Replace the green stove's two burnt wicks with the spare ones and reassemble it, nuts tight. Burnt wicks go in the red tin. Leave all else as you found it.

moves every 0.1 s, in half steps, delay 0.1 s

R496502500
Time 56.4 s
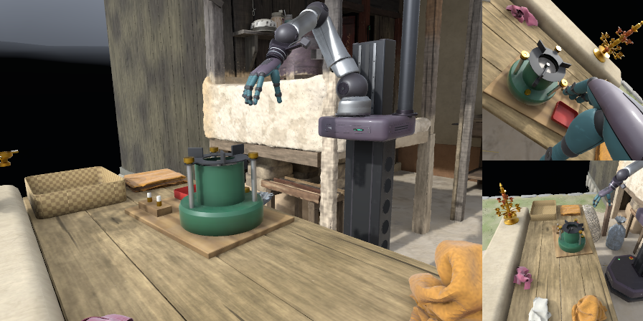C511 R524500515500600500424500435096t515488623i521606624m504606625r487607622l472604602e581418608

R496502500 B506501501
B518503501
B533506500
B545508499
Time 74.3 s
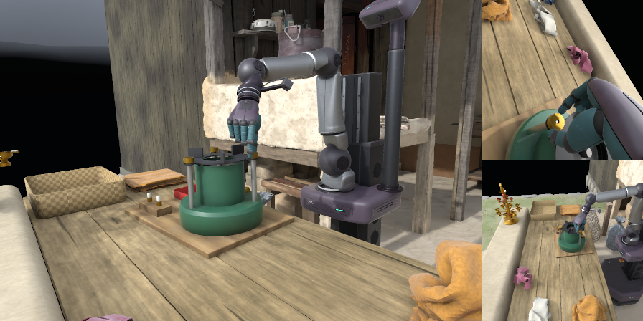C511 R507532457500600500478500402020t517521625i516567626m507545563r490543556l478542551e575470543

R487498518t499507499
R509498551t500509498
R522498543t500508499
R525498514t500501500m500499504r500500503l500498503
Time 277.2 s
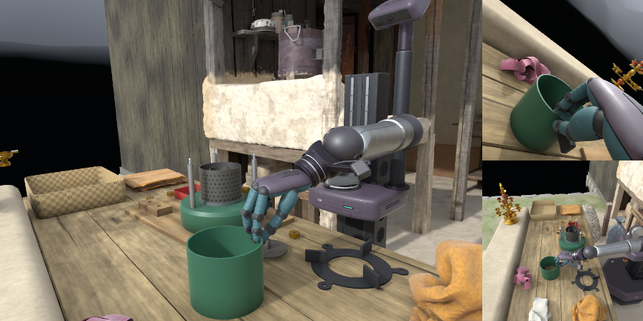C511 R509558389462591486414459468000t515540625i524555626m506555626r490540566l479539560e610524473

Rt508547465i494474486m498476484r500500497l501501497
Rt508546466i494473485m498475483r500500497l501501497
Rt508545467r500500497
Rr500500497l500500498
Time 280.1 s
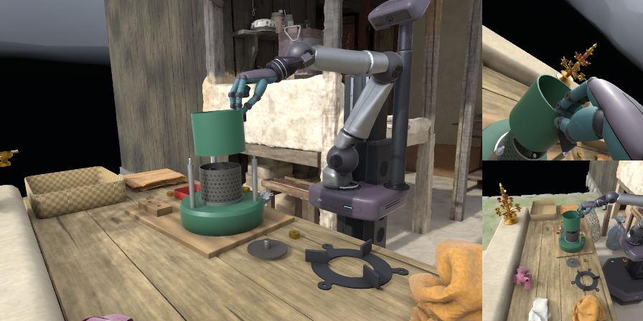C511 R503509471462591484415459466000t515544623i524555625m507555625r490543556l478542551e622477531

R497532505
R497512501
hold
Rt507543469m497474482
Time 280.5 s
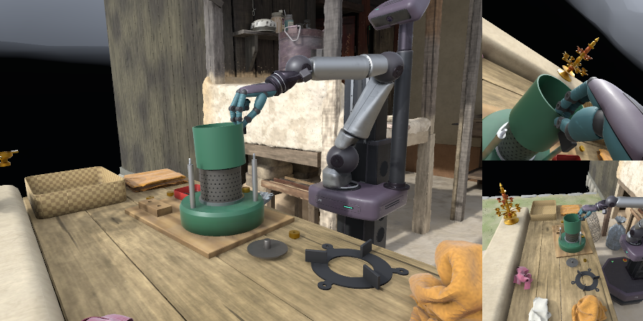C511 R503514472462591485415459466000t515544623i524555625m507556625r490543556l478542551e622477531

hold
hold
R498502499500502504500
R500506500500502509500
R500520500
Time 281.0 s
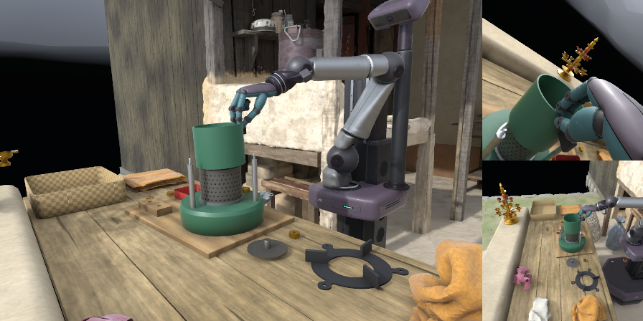C511 R503514472460591485416458467000t515544623i524555625m507555625r490543556l478542551e624478530

R497532501499500506500
R497544501
R497550501
R498554499
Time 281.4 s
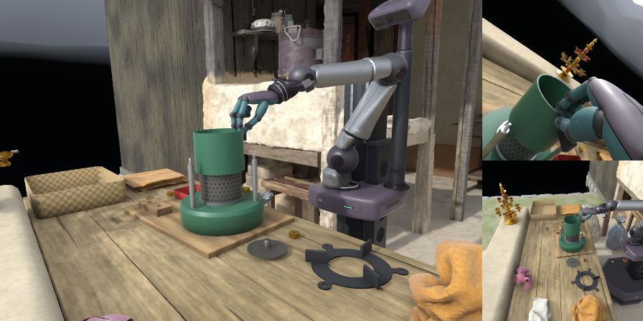C511 R503521472458589485417455467000t515544623i524555625m507555625r490543556l478542551e625479529

R496554500
R496554498
R496552500
R497550501
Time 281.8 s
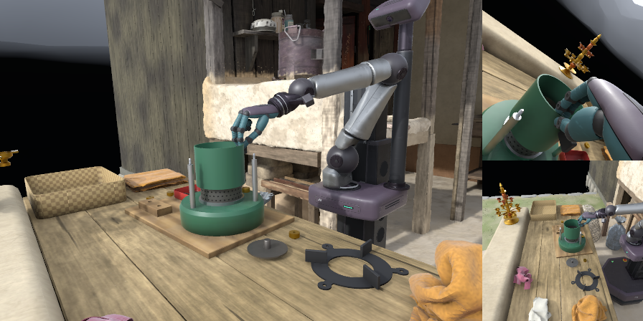C511 R503530472458589485417455467000t515544623i524555625m507555625r490543556l478542551e624479527

R497546501
R498536499
R498526499
R496520498
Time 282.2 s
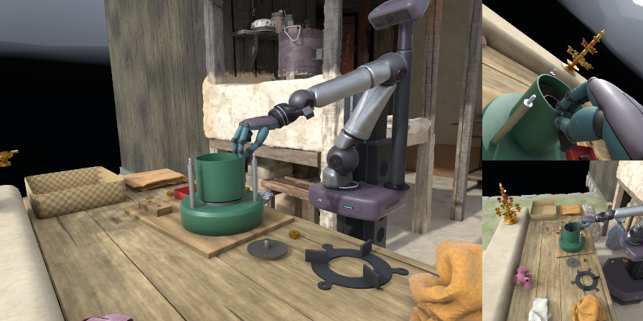C511 R503537472458589485417455467000t515544623i524555625m507555625r490543556l478542551e623479526

R496520500
hold
hold
R497502501
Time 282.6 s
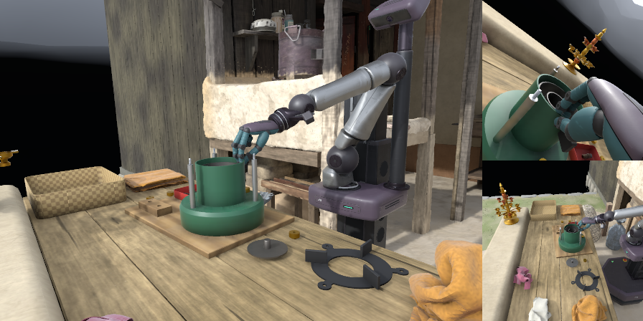C511 R503539472458589485417455467000t515544623i524555625m507555625r490543556l478542551e622479525

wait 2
R496502500500500500500t505534480i495479490m498479487
Rt501513495i499492497m499492496
R496500498t500499500i499501500m500501500
Rt500498500i499503500m501503500
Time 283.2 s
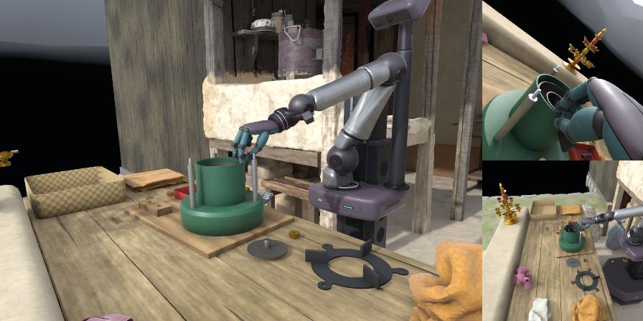C511 R503539473458590485417456467000t515542624i524556626m507557626r490543556l478542551e622479525

Rt500496499i499505499m500505499
R496498500t500484499i500514499m500514499r500498504l501498502
R496480498501500498500t500483500m500511500l500499503
R500458491502496496500t500489501i500506501m500505501r500498507l501498506
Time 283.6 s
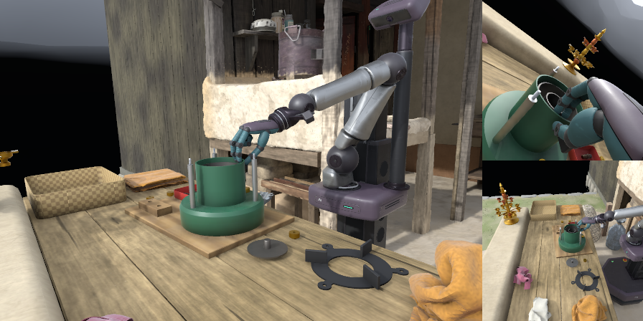C511 R503538472458590485417456467024t515529623i524568625m507568625r490541559l479540553e622479526

R504432469505490494500r500500504l500499504
R508420446508482488500t500501501i500497500r500500502l500500503
R513436420513476482500r500500502l500500502
R515464406515470478500
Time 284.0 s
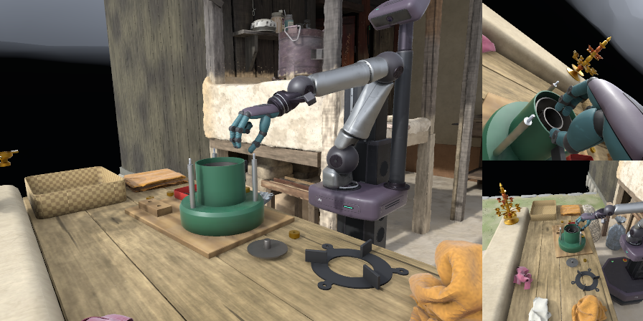C511 R505526464465593486418462457026t515526625i524567625m507568626r490541563l478540558e619476529

R517498398517466477500r500500502
R519522394515464476500r500500502l500500501
R519546394515466478500
R518566396515466478500r500499501
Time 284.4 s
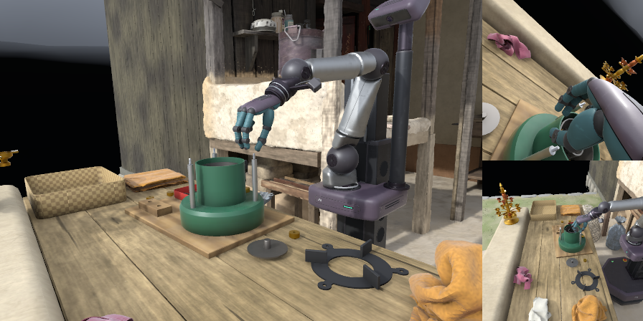C511 R509528446481598490424479438026t515526625i524567625m507568626r490541566l478540559e606475525

R517584402514468480500
R515598412514470480500
R513610425510476483500e465536424
R510618436509480486500e470538428
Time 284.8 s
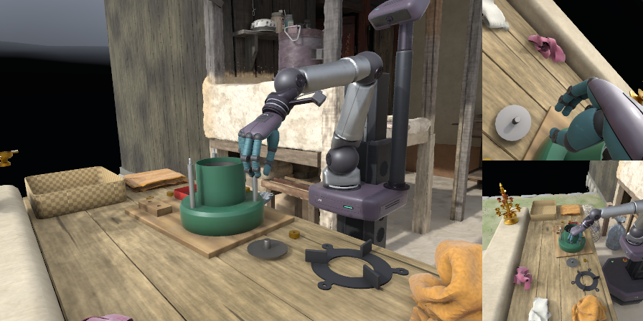C511 R513541432493600496434492425026t515526625i524567625m507568626r490540566l478540559e599478515

R508624451505484489500e475538440
R504622464504488491500e475534449
R501606478
R501582489
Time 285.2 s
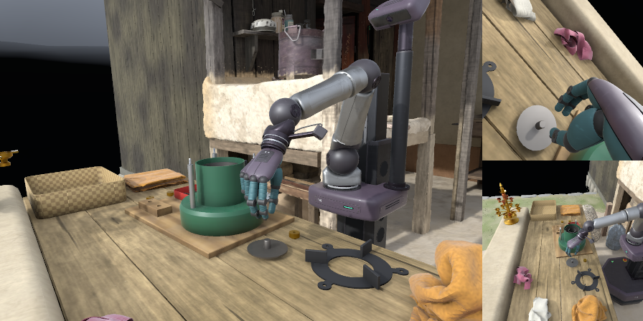C511 R515564423500600500442500419026t515526625i524567625m507568626r490540566l478540559e591486502

R499548497
R498524499
R496508500500500500500
hold
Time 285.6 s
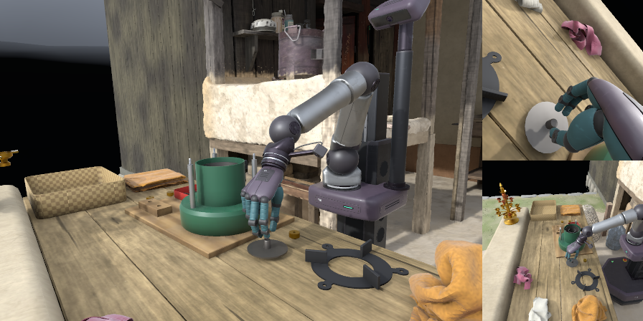C511 R515570422500600500442500419026t515526625i524567625m507568626r490540566l478540559e590487500

hold
R497512501
R495524502
R495534502
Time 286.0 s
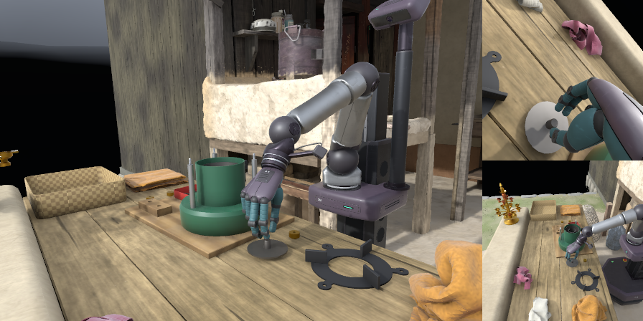C511 R515571422500600500442500419026t515526625i524567625m507568626r490540566l478540559e590488500

R496532500
R497522501
hold
R497506501
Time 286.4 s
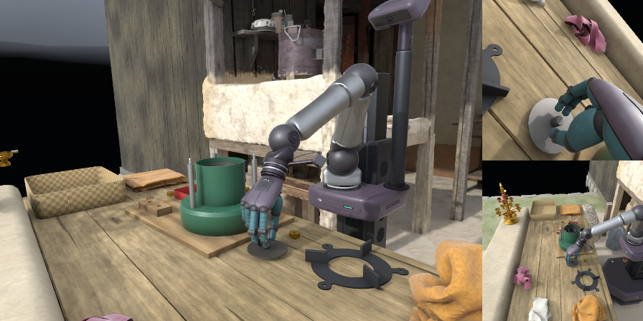C511 R514575423500600500442500419026t515526625i524567625m507568626r490540566l478540559e588488499

hold
hold
Rt500506499i500496500m500494499
R498504499
Rt500505500i500496500m500494500
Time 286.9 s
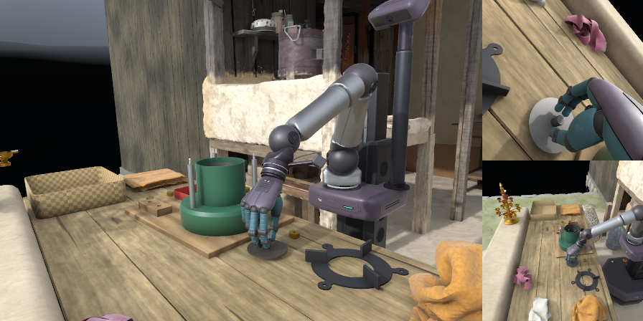C511 R514576423500600500442500419018t515530624i524564625m507563625r490540566l478540559e588488499

Rt500503500i500496500m500496500
Rt500503500i500496500m500495500
Rt500504500i500495500m500495500
Rt500499500i500495500m499500500
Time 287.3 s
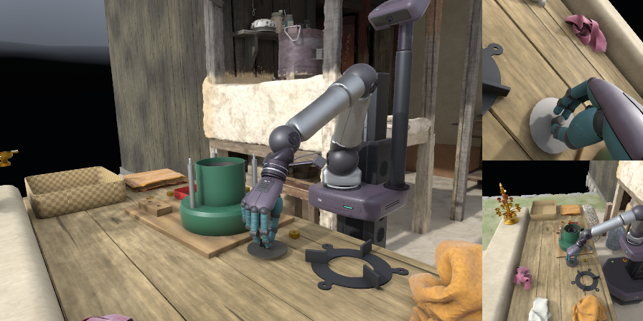C511 R514576422500600500442500419011t515533624i524559625m507559626r490540566l478540559e588488499

Ri500495500
Ri500495500
Rt500502500i500499500m500499500
Rt500509498i499498499m500496499r500500499l501500499
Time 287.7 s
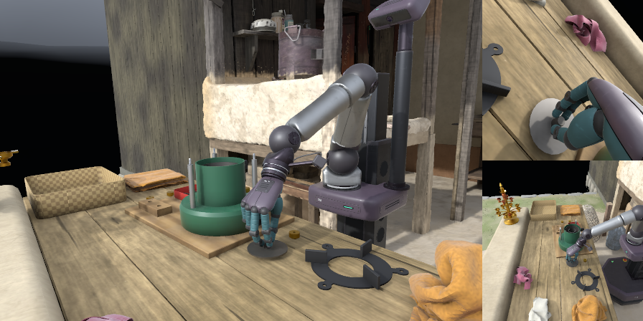C511 R515576422500600500442500419011t515531625i524555626m506560625r490540566l478540559e588488499

Rt501512497i499497498m500495498r500500497l501500497
Ri499496498m500494498
Rt501513496i498494498m500493497r500500497
Rt501514495m500492496r500500497l500500498
Rt501515495i498493497m500491496l501500498
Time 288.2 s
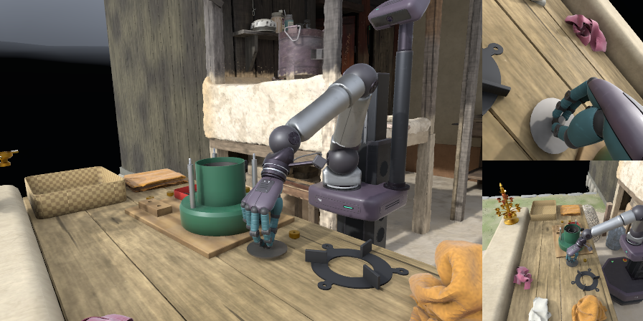C511 R515576422500600500442500419007t515534624i523554625m506559625r490540562l479540556e588488499

Rr500500497l501501498
Rt501515495m499491496r500500497l500501498
Rt501516495l500500498
Rr500501498l500500498
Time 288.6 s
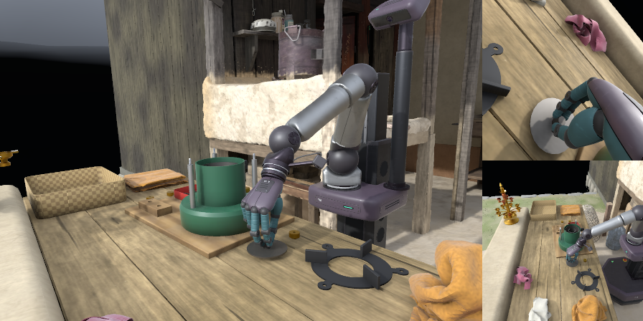C511 R514576422500600500442500419007t515535624i523554625m506559625r490540559l479541553e588488499

Rm500490496l500501498
R497498501t501517494i499492497r500501499
R497482501m500490495r499501499
R496456503t501518493m499489495r499501499
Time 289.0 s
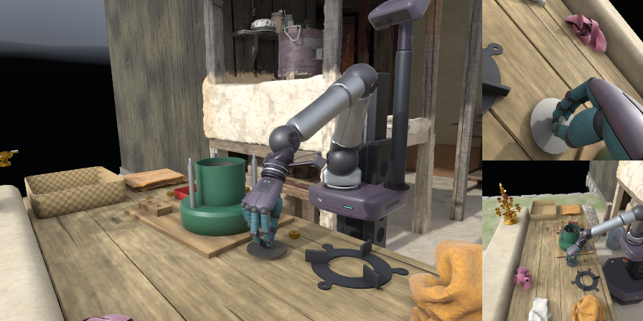C511 R514575422500600500442500419006t515535624i524554625m507559626r491541557l478541551e589488499

R494422504
R491396509r500501499
R484380519500502500500t501519493m500488494r500502499e521480530
R480376528500504500500
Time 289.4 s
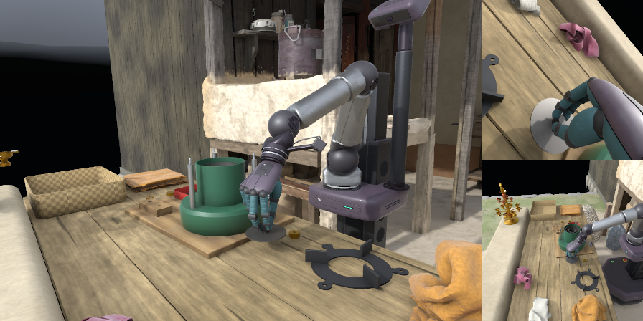C511 R514561423500600500442500419005t515536624i524553624m506559626r490542556l478541551e591485504

R472378540501506498500
R464384549501508498500
R455392563501508498500
R450402574500510500500
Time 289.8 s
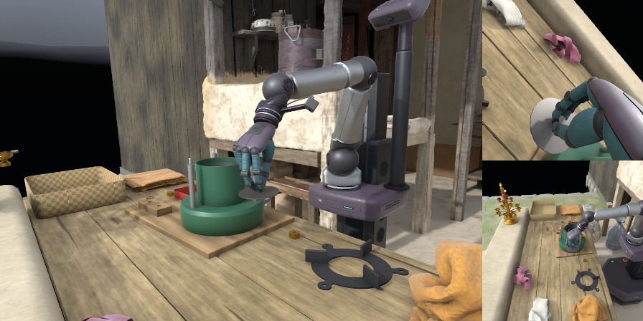C511 R509539431500600500439500421005t515536624i524553624m507559626r490543556l478541551e591481510

R442416586500512500500
R436432594500514500500e494484532
R431456600501514498500e491486529
R428480606500514500500i498494498m498487493e490488526
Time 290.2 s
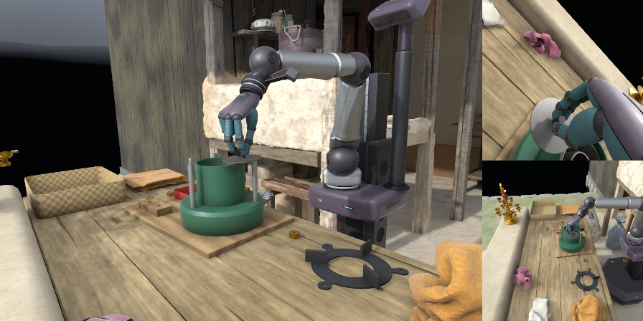C511 R500525446500600500433500426005t515536624i524553624m507559626r490543556l478541551e588478516

R430514602500514500500
R440546591502512501500
R458562562
R475564535
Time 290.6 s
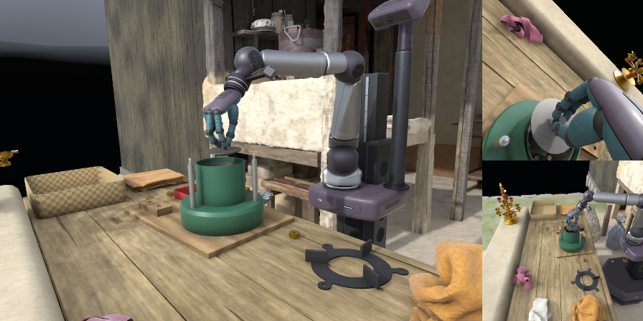C511 R489527463500600500427500431005t515536624i524553625m505558625r490543556l478541551e586477520

R487544514500502500500
R494524504
hold
hold
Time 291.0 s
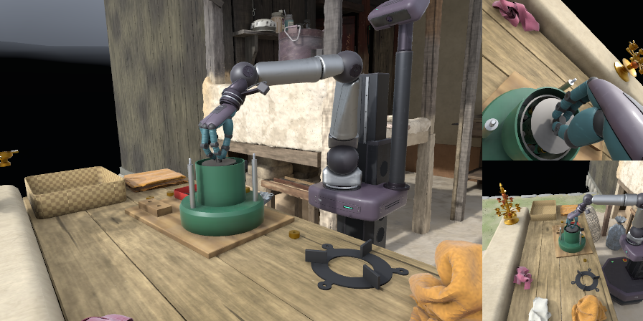C511 R487534466500600500426500432005t516536624i524553625m505558625r490543556l478541551e585477520

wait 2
R498502499497500501500
R501504498494500504500
R503508499
R500512500
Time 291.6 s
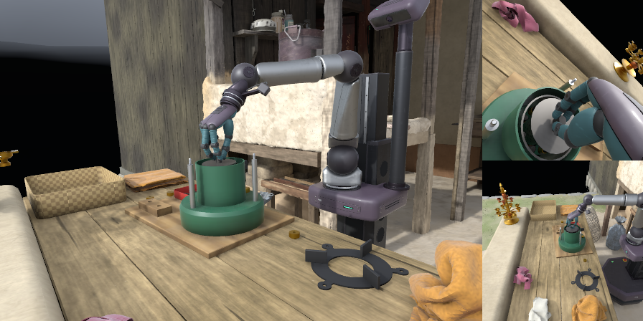C511 R487535466498600498426497432005t516536624i524553625m505558625r490543556l478541551e586476521

R497514501
R496516500t499518493
R496516500
R496514500
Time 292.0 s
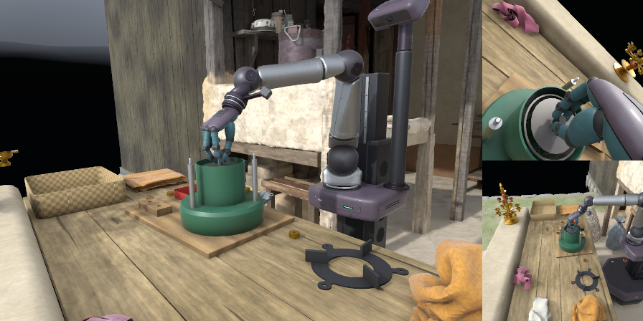C511 R488537466498600497426497432004t515536624i524553625m505559625r490543556l478541551e586476521

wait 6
R496504498
hold
hold
Rt500510497i499497499m501492497
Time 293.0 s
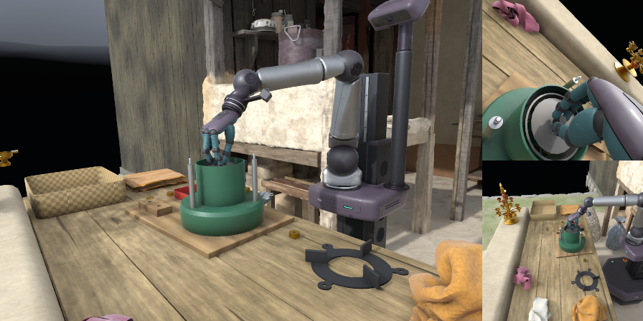C511 R488538466498600497426497432004t515536624i524552625m505559625r490543556l478541551e586476521

R496502500t500501500i500499500m500499500
Rt500498500i500502500m500502500
R497498501t500496500i500504500m499504500
R498480499t500492500i500513500m500509500r500499502l500499502
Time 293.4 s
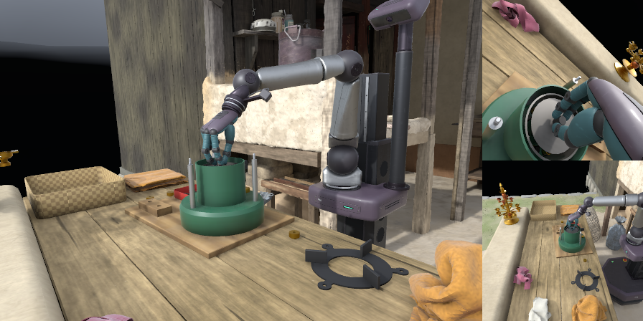C511 R488538466498600497426497432009t515533624i524554625m504562626r490543556l478541551e586476521

R504456497t500491500i500515500m501509499r500497503
R520434485497500501500t500495500i500510500m502504499r500498506l500498505
R541428473496500503500m501500500r500500504l500499503e538488527
R572446454496498505500r500500503e552486535
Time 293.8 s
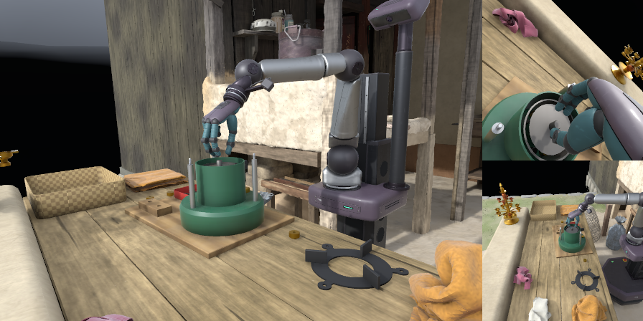C511 R491528463497600496426495432027t515526624i524568625m506568625r490541561l478539555e589475524

R592476441m500499500r500500502l501500502
R604508434496498505500r500500502
R607526433496500505500r500500502
R606540435496500505500r500500502l500500502
